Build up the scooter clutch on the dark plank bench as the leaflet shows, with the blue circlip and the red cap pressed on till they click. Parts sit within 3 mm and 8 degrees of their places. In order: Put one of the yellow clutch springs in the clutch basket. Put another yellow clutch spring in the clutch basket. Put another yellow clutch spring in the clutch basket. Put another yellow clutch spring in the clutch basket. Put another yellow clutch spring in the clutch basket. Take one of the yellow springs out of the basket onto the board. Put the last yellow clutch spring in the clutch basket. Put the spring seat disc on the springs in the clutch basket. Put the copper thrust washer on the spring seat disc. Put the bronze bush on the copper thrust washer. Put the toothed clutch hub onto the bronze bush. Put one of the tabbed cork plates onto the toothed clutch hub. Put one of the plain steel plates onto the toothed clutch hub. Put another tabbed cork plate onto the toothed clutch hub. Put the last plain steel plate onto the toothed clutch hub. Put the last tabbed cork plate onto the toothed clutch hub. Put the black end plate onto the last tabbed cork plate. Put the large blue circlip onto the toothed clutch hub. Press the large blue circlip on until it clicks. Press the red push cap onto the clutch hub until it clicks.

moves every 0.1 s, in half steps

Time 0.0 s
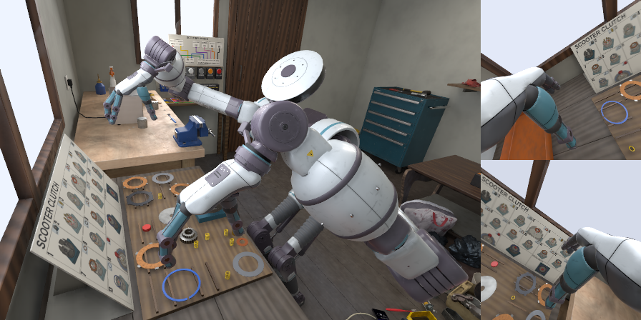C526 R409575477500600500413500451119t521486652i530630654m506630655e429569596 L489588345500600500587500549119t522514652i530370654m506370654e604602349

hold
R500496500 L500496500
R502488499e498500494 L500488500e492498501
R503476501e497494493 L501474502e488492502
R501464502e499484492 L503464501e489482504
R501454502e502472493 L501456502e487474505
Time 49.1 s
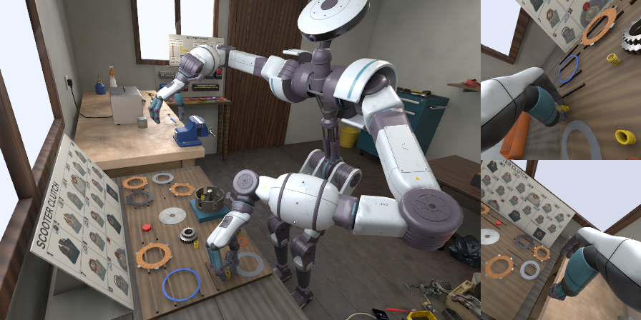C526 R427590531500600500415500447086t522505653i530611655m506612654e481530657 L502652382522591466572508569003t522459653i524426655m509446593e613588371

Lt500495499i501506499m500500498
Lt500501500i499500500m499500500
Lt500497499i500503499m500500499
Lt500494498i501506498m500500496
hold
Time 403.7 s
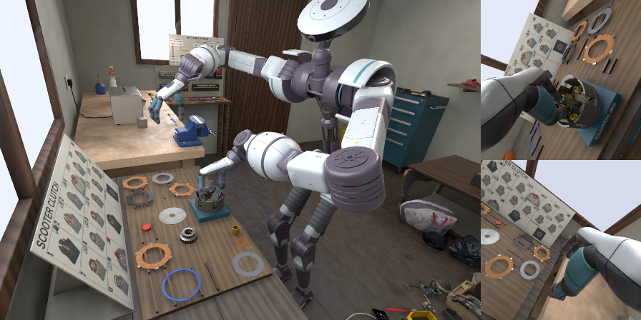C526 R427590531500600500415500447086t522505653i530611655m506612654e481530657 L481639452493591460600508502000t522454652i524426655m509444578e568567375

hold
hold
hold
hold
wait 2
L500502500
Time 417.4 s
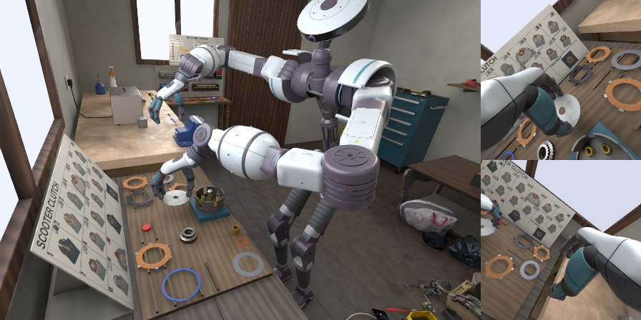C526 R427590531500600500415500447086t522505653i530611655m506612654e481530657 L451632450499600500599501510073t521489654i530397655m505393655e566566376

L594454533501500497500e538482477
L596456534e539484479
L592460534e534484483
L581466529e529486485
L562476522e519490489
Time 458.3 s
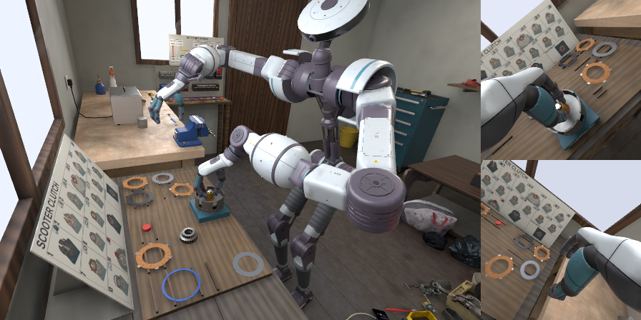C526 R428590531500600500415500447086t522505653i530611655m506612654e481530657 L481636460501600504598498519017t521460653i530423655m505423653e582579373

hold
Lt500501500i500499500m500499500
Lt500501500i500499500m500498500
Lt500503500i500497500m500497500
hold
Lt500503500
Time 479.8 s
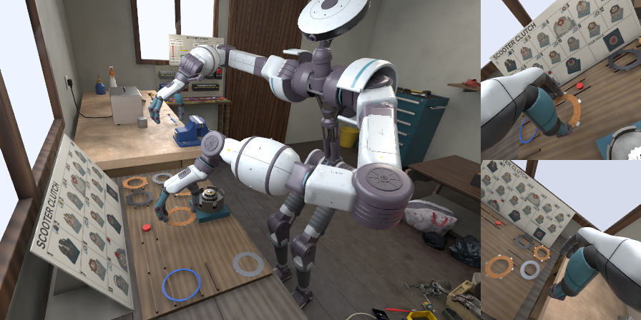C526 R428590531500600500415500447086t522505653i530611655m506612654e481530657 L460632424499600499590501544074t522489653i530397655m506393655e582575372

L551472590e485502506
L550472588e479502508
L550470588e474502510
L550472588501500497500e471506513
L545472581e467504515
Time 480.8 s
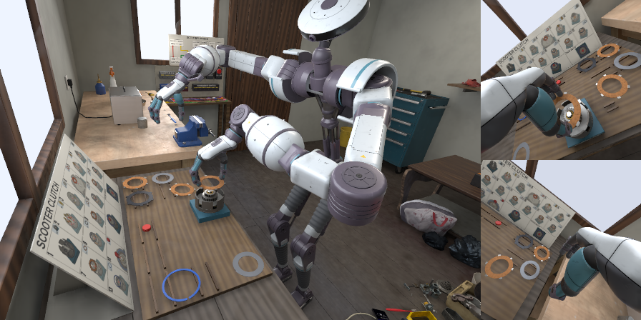C526 R427590531500600500415500447086t522505653i530611655m506612654e481530657 L481620460500600500590500544074t522489653i530397655m506393655e572577377

hold
hold
hold
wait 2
L498514501
L498528501500502500500
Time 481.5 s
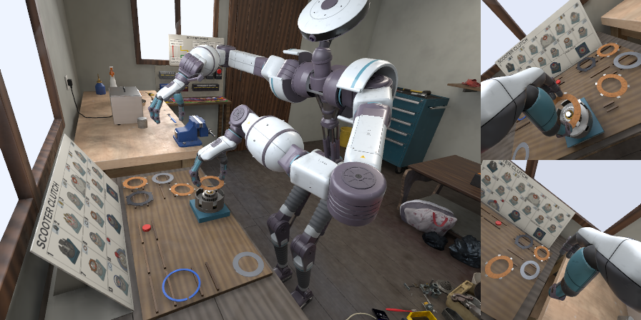C526 R427590531500600500415500447086t522505653i530611655m506612654e481530657 L481622460500600500590500544074t522489653i530397655m506393655e572578377

L498542501
L497542499e510516503
L500538500e507512502
L500524500
L500514500
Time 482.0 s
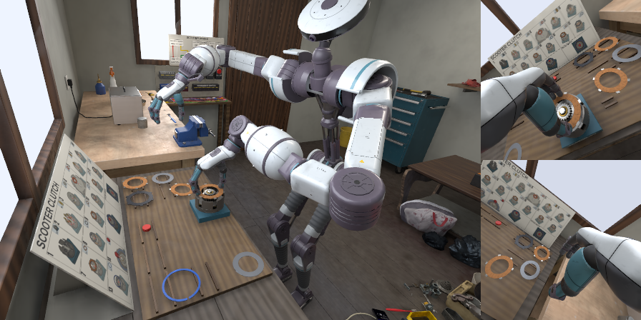C526 R427590531500600500415500447086t522505653i530611655m506612654e481530657 L481630460500600500590500543074t522489653i530397655m506393655e573581378

L500504500
hold
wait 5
L500502500
L500506500
L500510500
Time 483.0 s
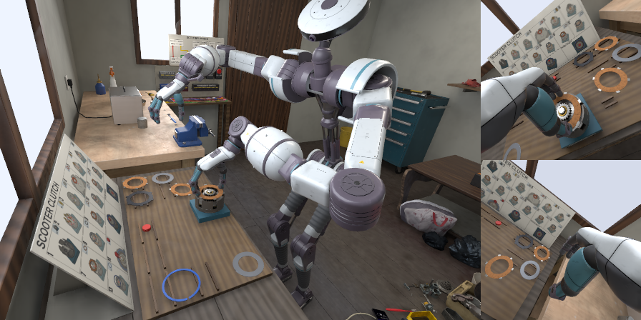C526 R427590531500600500415500447086t522505653i530611655m506612654e481530657 L480631460500600500590500543074t522489653i530397655m506393655e574582378

L500512500
L500512500
L500512500
L500508500
L500500500
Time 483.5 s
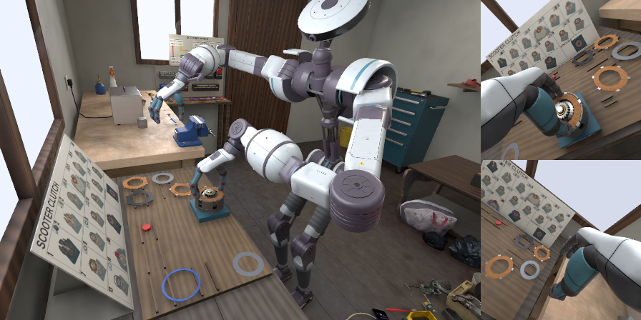C526 R428590531500600500415500447086t522505653i530611655m506612654e481530657 L480633460500600500590500543074t522489653i530397655m506393655e574583378

hold
hold
hold
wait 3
Lt500492500i500503500m500504500
Lt500499500i500498500m500501500
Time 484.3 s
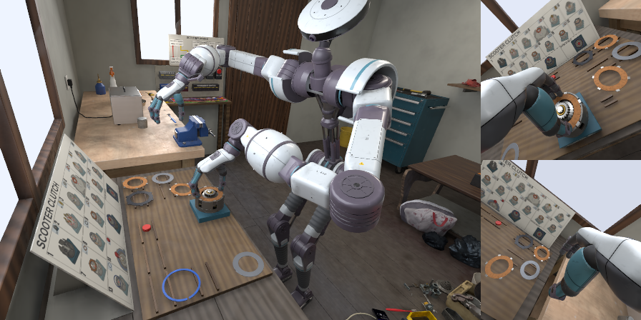C526 R427590531500600500415500447086t522505653i530611655m506612654e481530657 L480633460500600500590500543074t522489653i530397655m506393655e574583378

Lt500503500i500495500m500499500
Lt500504500i500494500
Lt500505500
Li500494499
Lt500506500i500493499
hold
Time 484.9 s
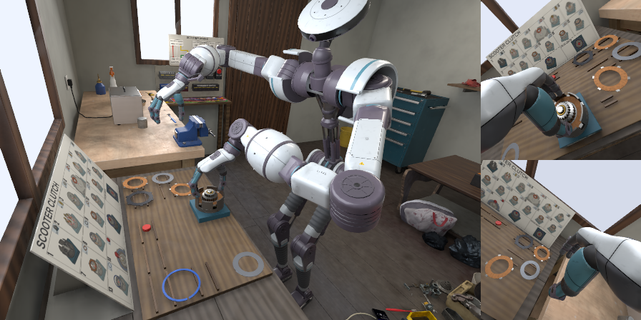C526 R428590531500600500415500447086t522505653i530611655m506612654e481530657 L480633460500600500590500543076t522490653i529395654m505392655e574583378

Lt499506500i501493500
Lt499506500i501498500
Lt499506500i500502500
Lt500507499
Li500502500
Lm501499500
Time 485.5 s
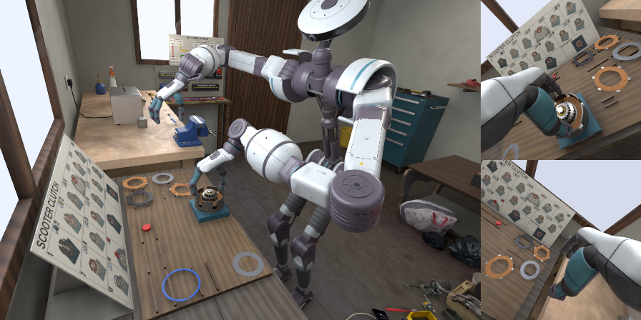C526 R427590531500600500415500447086t522505653i530611655m506612654e481530657 L480633460500600500590500543081t521493653i530391654m506393654e574583378

Lt500503500m501498500
Lt500497500
L500492500m500497500
L499474498
L508462486m499499500
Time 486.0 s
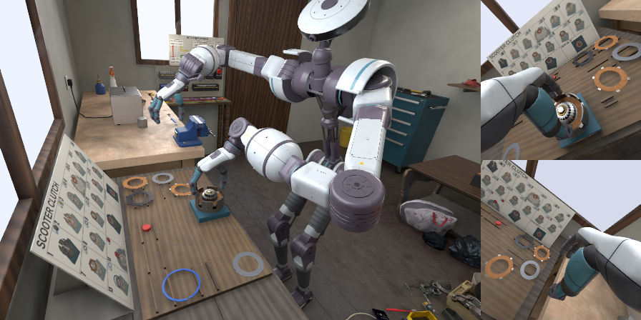C526 R427590531500600500415500447086t522505653i530611655m506612654e481530657 L480631460500600500590500543083t521494653i530391654m506390654e574583378

L525468459
L540484431m500501500e577472460
L551498415m500501500e600470454
L554506411e610470459
L554510409500498500500e614472463
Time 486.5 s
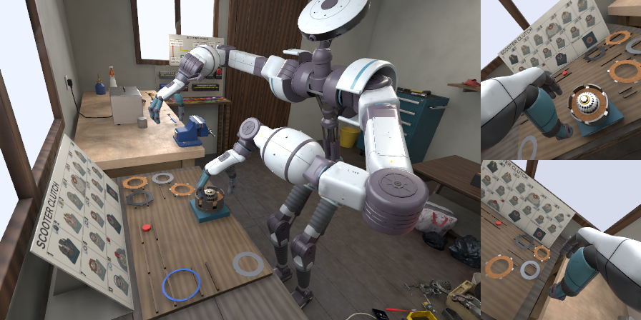C526 R428590531500600500415500447086t522505653i530611655m506612654e481530657 L489627446500600500590500543082t521494653i530391654m506390654e593576369

L552508410e615468470
L554510411e615468476
L554508411e615464482
L554508409e613462488
L554510409e610462493
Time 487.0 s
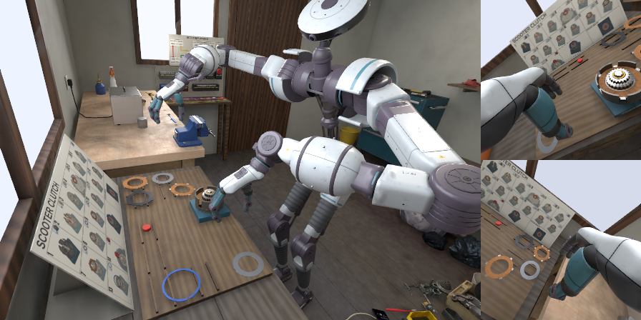C526 R427590531500600500415500447086t522505653i530611655m506612654e481530657 L504630421499600499590501544082t521494653i530391654m506390654e622567364

L554510409e606462499
L551508415e599460503
L548508422
L540508436
L527504452
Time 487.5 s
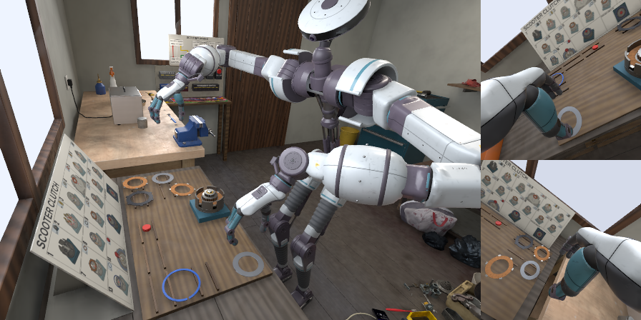C526 R428590531500600500415500447086t522505653i530611655m506612654e481530657 L516632401500600499590501544082t521494653i530391654m506390654e645558365

L515502471
L506500487
hold
hold
hold
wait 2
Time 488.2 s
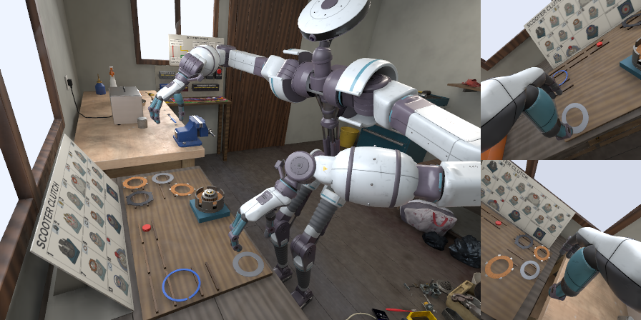C526 R428590531500600500415500447086t522505653i530611655m506612654e481530657 L518632397499600499590501544082t521494653i530391654m506390654e649557365

hold
L498516501
L498534501
L498554501
L497562499501500502500
L498564501
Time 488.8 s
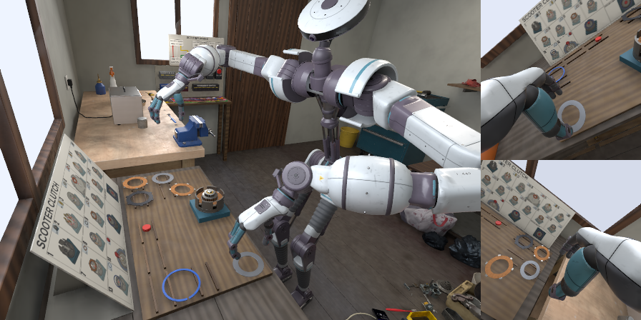C526 R427590531500600500415500447086t522505653i530611655m506612654e481530657 L518640397500600500590501544082t521494653i530391654m506390654e647561366

L500558500
L500542500e489512500
L500528500
L498514501500500500500
hold
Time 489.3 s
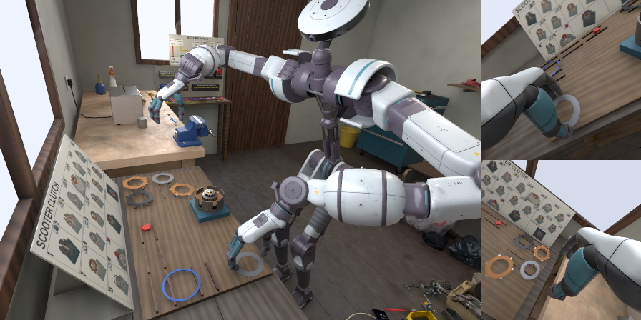C526 R427590531500600500415500447086t522505653i530611655m506612654e481530657 L517651397499600500590501544082t521494653i530391654m506390654e645564366

hold
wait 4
L500502500
L500506500
L500510500
L500512500
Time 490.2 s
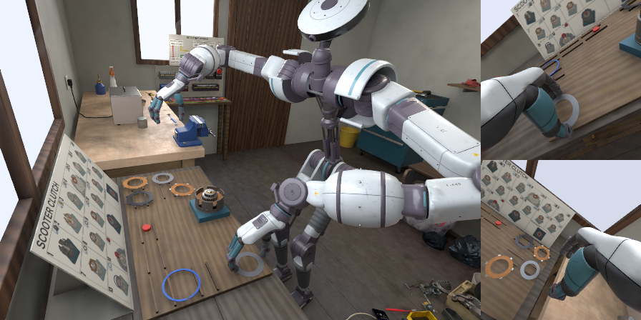C526 R427590531500600500415500447086t522505653i530611655m506612654e481530657 L517653397499600500590501544082t521494653i530391654m506390654e645564366

L500514500
L502512499
L502498499
Lt500500501
hold
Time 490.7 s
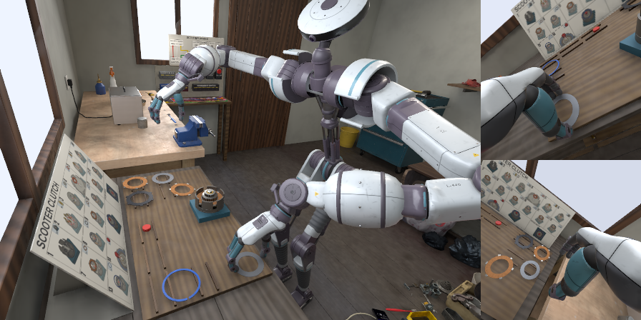C526 R427590531500600500415500447086t522505653i530611655m506612654e481530657 L517653397499600500590501544082t521494653i530391654m506391654e645565366

L500502500i500499500
hold
hold
Lt500498499i500505500m500504500
Lt500494499i500506500m500507500
Lt500492500i500506500m500505500
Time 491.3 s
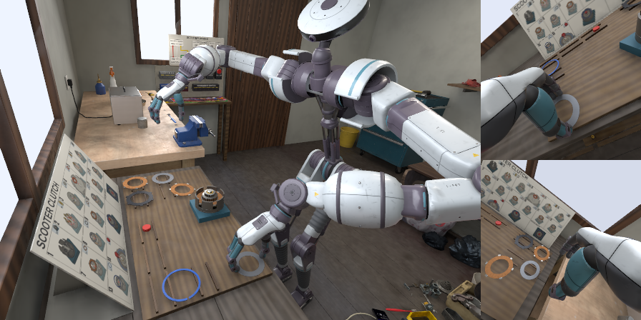C526 R427590531500600500415500447086t522505653i530611655m506612654e481530657 L517653397499600500590501544076t522491653i530395654m506394654e645565366

Li500506500m500505500
Lt500499500i500501500m500501500
Lt500495500i500502500m500502500
L500502500t500490499i500504500m500504499
Lt500487499i500506500
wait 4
L500494500
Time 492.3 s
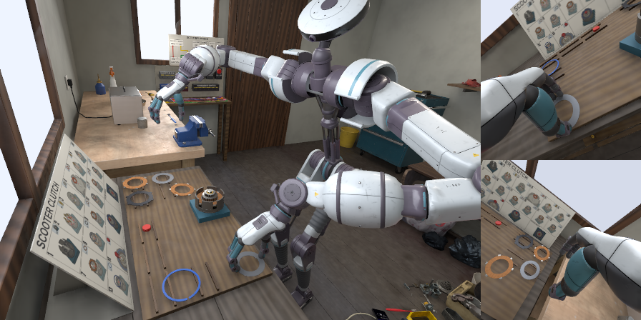C526 R428590531500600500415500447086t522505653i530611655m506612654e481530657 L517653397499600500590501544071t521488653i530399655m506395654e645565366

L500486500
L500472500
L499464503
L492456512
L486456525
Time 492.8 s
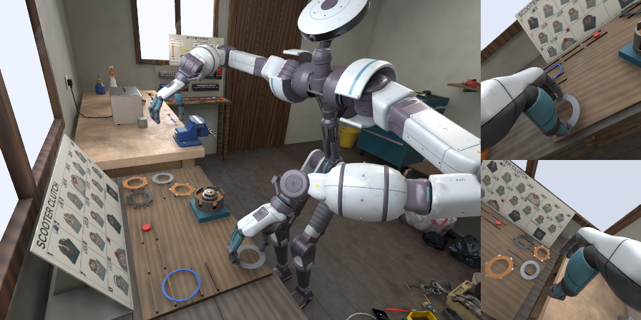C526 R428590531500600500415500447086t522505653i530611655m506612654e481530657 L517645398499600500590501544071t521487653i530398655m506394654e646563366

L475462541
L465470556
L458472569e431522494
L455470579e419524494
L452468584e408528498
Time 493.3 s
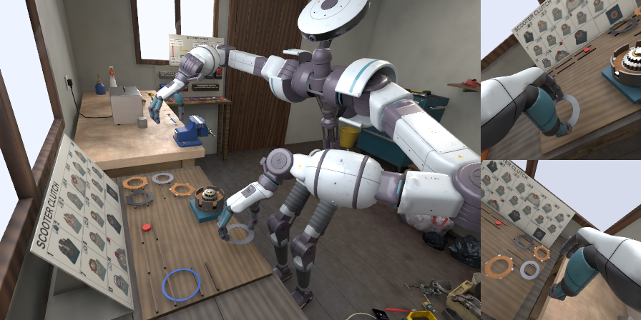C526 R427590531500600500415500447086t522505653i530611655m506612654e481530657 L507637414499600500590501544071t521487653i530398655m506394654e632567364

L450470589e398532502
L448466588e391528507
L448468590e387528512
L448466590e386526519
L448468590e383522525
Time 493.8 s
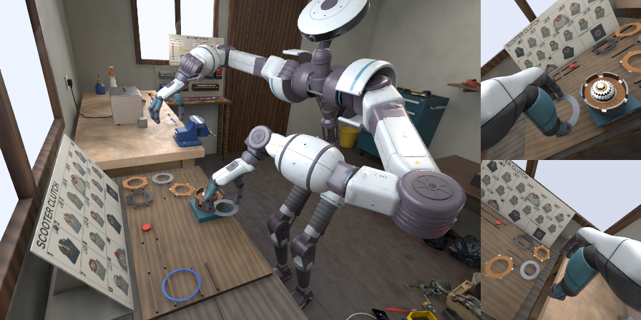C526 R427590531500600500415500447086t522505653i530611655m506612654e481530657 L496629435499600500590501544071t521487653i530398655m506394654e605574366

L448468590e383518529
L450468589e382516533
L454470581e392512536
L460474570e407508537
L470480552e432504530
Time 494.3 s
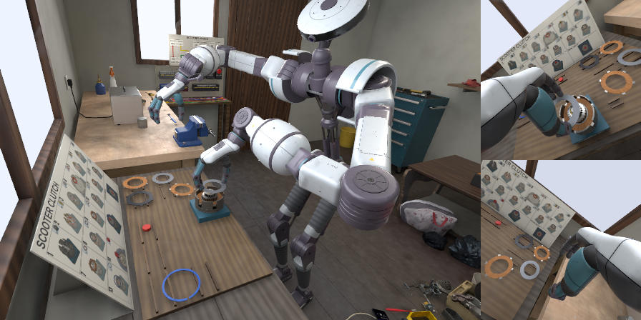C526 R427590531500600500415500447086t522505653i530611655m506612654e481530657 L484622456499600500590500544071t521487653i530398655m506394654e577578374

L481488535e455502521
L491494516
L496496506
hold
hold
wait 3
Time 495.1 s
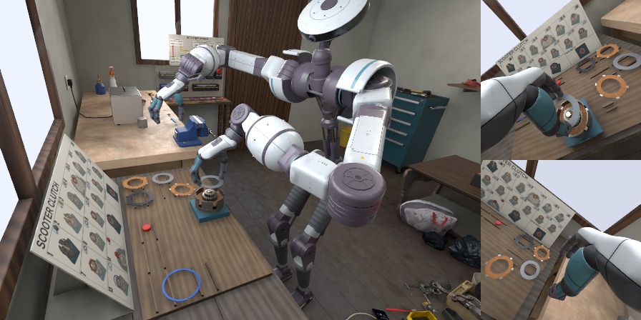C526 R427590531500600500415500447086t522505653i530611655m506612654e481530657 L481620461499600500590500544071t521487653i530398655m506394654e571578377

L500514500
L497530499
L497544499
L497546499
L500540500498500501500
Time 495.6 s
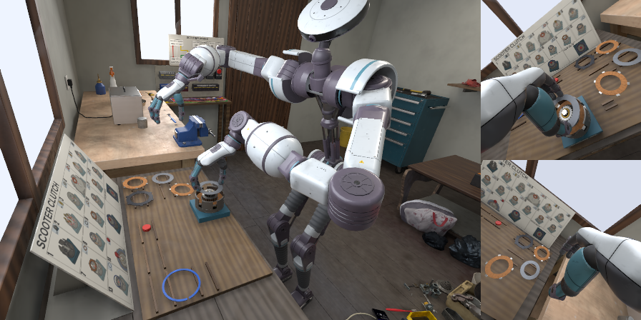C526 R427590531500600500415500447086t522505653i530611655m506612654e481530657 L480628460500600500590500544071t521487653i530398655m506394654e573582378

L500528500e505508502
L501514502
hold
hold
hold
hold
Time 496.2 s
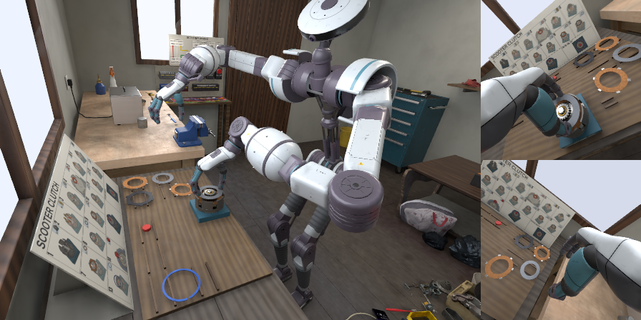C526 R427590531500600500415500447086t522505653i530611655m506612654e481530657 L480631460499600500590501544071t521487653i530398655m506394654e574584378

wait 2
L499500498
L499502498
L499506498
L500508500
L500510500
L500512500
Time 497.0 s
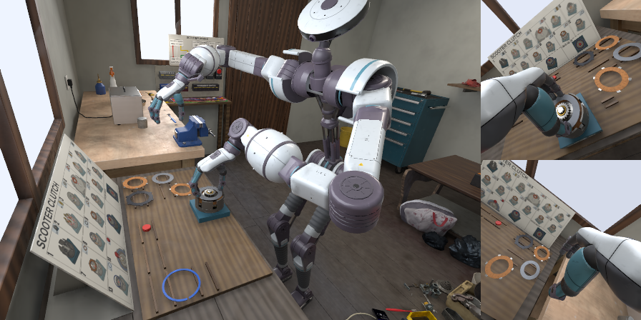C526 R427590531500600500415500447086t522505653i530611655m506612654e481530657 L480633460499600500590501544071t521487653i530398655m506394654e574584379

L500512500
hold
L500500500
hold
hold
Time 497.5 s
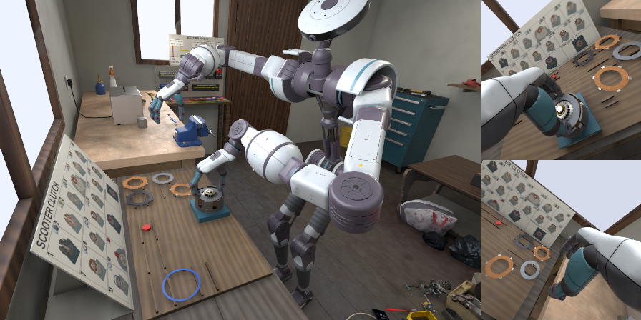C526 R427590531500600500415500447086t522505653i530611655m506612654e481530657 L480634460499600499590501544071t521487653i530399655m506395654e574585379

hold
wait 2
Lt501489500i499506500
Lt501493500i499502500m500503500
Lt501500500i499498500m500501500
L502500499t500503500i500495500m500499500
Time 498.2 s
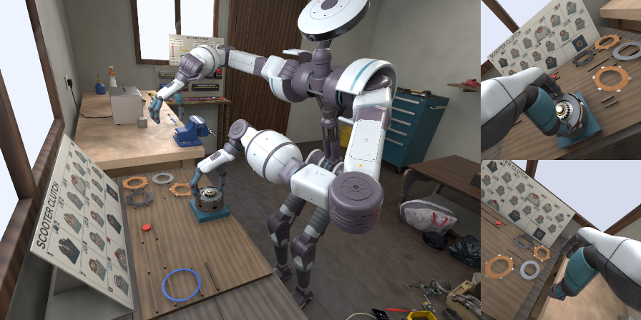C526 R427590531500600500415500447086t522505653i530611655m506612654e481530657 L480634460499600499590501544071t521487653i530398655m505395654e574585379

Li500495500
L500500500
Lt500503500i500496500
Li500495500
Lt500504500
Li500494499
Lt500505500i500493499
hold
Lt500505500i501493500
R496506495 L500494500t500506500
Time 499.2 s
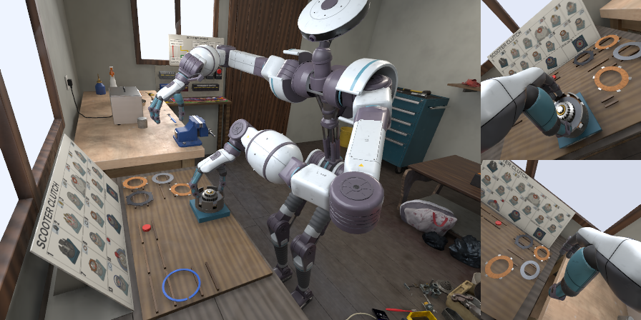C526 R428590531500600500415500447086t522505653i530611655m506612654e481530657 L480633460499600499590501544073t521488653i530395654m505394654e574585379

R485518484500502500500 L499476498i501493500
R472536470 L504458488t500506500i500496500
R460552455500504500500 L518446461500498500500t500499500i500503500
R452564445500504500500 L530446437t500497500i500504500e555456460
R448570441501506502500 L541452421502496499500e577452454
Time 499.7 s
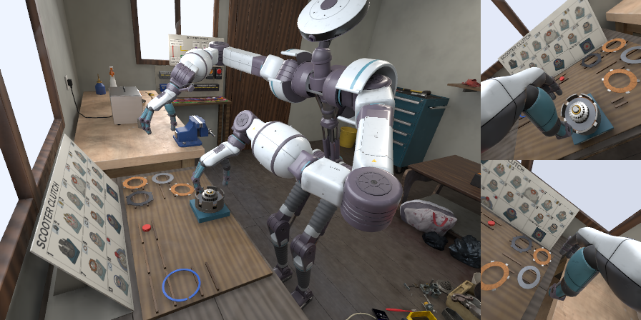C526 R419602521501600500414501450086t522505653i530611655m506612654e472526647 L485622452499600499589501545078t521492653i530393654m505394654e580579374

R445572439 L544458413t500498500e588452456
R445572439499506503500e443490417 L546460412501496497500e596456460
R443572440499506503500 L544460413e598456465
R443572440499506503500 L544458413500496500500e598454472
R446572441 L544462413e600456477
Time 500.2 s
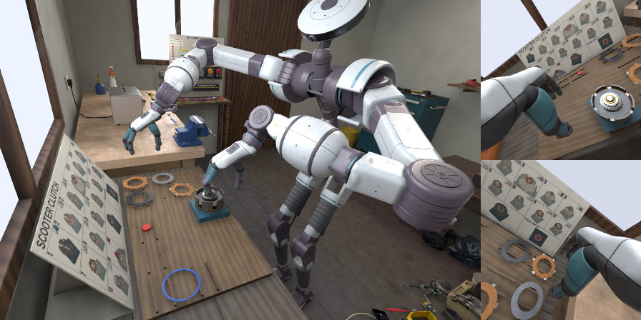C526 R405621506501600500411501454086t522505653i530611655m506612654e458524626 L496612429499600500588501548077t521491653i530393654m505394654e604567365

R449564444499504503500 L544460413502496499500e600454482
R456552452499504503500 L546460412e601456490
R470538466499504503500 L546460412499496498500e600456492
R482522479 L546458412500496500500
R493512492 L545460415
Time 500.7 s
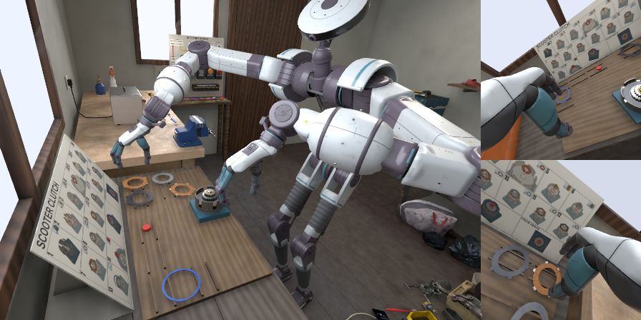C526 R397631496500600500410500456086t522505653i530611655m506612654e451528610 L508602407500600500587500550077t521491653i530393654m505394654e629556362

L544460413500496500500
L546460412499496498500
L545462415
L540464423502498499500
L531470435500496500500
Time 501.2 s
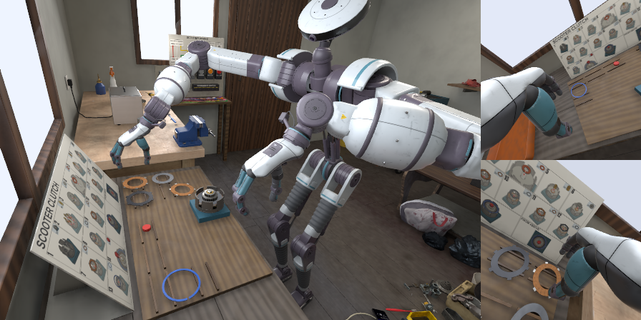C526 R397631496500600499410499456086t522505653i530611655m506612654e451528610 L519592386500600501586499552077t521491653i530393654m505394654e651548365

L523480453
L513488472500498500500
L506494487
L501498497
hold
hold
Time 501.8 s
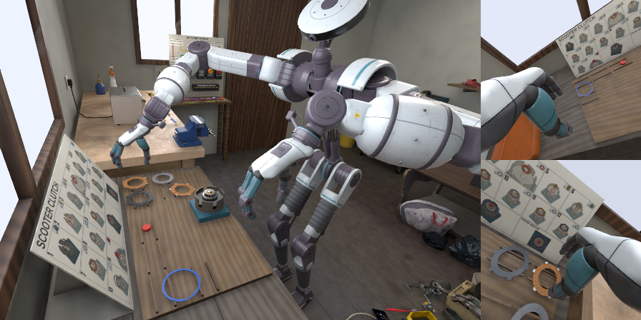C526 R397631496500600500410499456086t522505653i530611655m506612654e451528610 L521590381500600500585500553077t521491653i530393654m505394654e656545366

R500524500 Lt500503500i500498500m500497500
R500548500 Lt500505500i500496500m500495500
R501574502
R498578501
R500568500
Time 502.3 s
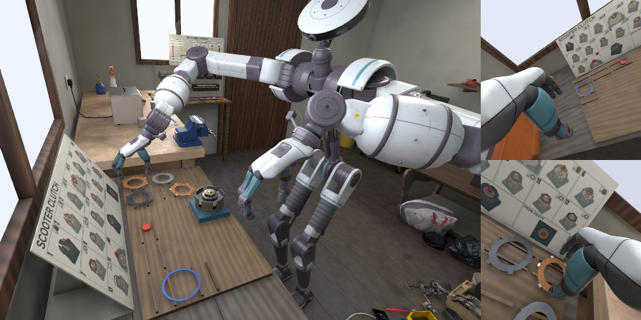C526 R397646496500600500410500456086t522505653i530611655m506612654e449535607 L521590381500600500585500553086t521495653i530389654m505389654e656545366

R501546497
R499520498
hold
hold
hold
hold
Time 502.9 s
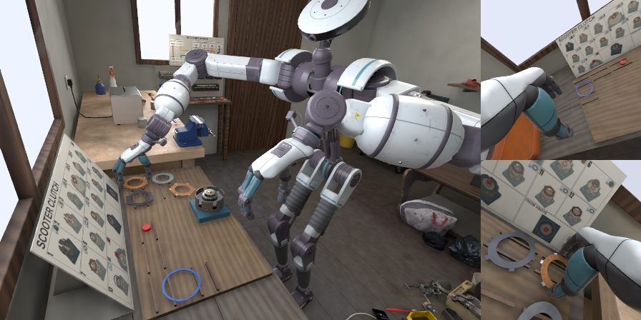C526 R397650496500600499410499456086t522505653i530611655m506612654e449538606 L521590381500600500585500553086t521495653i530389654m505389654e656545366

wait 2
R500502500
R500508500
R500512500
R500512500
R500512500e497500493
